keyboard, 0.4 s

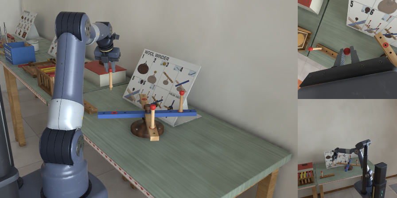R -173 410 1359, 8 90 42, 98 0 -20, 20. Base. Camera 625, 1 38 92, 100 -3 0

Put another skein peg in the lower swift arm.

> d88 f2 s32 e9 x11
